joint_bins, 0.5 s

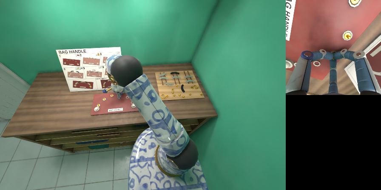R joints -41 46 -14 90 14 45 20, 505 264 14, 0 0 -100, 100 1 0, 2, tips 0 -9 132, 8 4 132, -8 4 132. Torso joints 518. Base. Head -6 56. Camera 11 144 711, 56 -6 -82, -10 -99 0

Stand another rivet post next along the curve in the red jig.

128 129 128 128 128 128 129 12 128 123 130 134 131 131 122 131 131 128 128 128 128 128 128
